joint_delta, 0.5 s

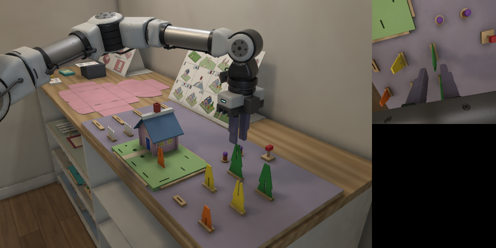R joints -27 102 93 91 78 87 26, 760 -182 136, 0 0 -100, 100 1 0, 22. Torso joints 634. Base. Camera 270 -667 481, 51 75 -42, 82 -57 -1

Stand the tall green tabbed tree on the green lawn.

R501489511503512487497500 B500500500
